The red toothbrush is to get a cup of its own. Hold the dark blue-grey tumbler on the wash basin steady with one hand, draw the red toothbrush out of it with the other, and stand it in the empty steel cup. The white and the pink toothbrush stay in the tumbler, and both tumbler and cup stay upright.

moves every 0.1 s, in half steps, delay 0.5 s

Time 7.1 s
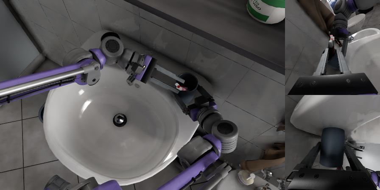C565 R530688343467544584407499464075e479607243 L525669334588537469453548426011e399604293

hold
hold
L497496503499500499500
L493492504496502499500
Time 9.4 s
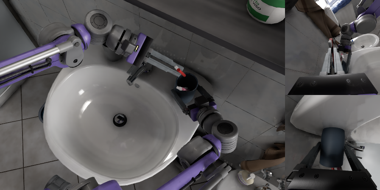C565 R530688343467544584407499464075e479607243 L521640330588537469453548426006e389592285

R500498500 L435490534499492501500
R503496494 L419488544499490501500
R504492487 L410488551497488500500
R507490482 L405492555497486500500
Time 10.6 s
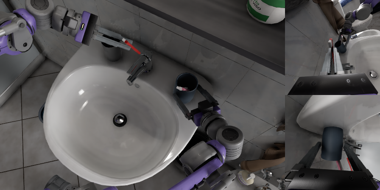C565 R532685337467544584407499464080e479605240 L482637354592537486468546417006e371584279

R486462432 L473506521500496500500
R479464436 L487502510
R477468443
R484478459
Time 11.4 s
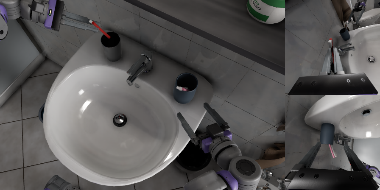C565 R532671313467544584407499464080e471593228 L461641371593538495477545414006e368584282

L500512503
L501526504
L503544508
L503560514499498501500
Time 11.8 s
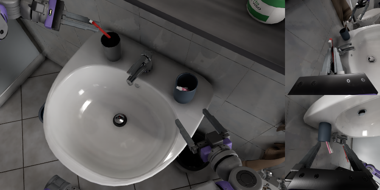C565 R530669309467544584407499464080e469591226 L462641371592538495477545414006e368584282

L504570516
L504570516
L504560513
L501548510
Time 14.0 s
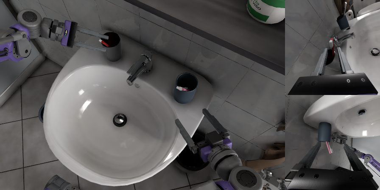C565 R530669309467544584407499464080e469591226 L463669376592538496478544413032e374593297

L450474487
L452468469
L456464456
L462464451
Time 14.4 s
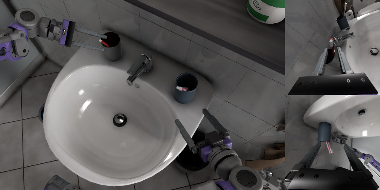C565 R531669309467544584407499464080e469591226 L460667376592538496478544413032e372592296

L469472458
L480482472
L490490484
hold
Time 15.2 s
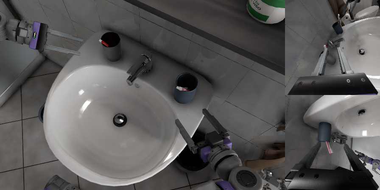C565 R530669309467544584407499464080e469591226 L445656364592538496478544413032e365583280

hold
hold
hold
hold
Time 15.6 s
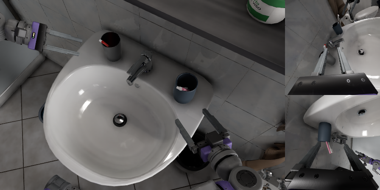C565 R530669309467544584407499464080e469591226 L445656364592538496478544413032e365583280

hold
hold
hold
hold
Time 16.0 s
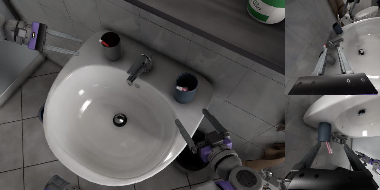C565 R530669309467544584407499464080e469591226 L444656364592538496478544413032e365583280

done
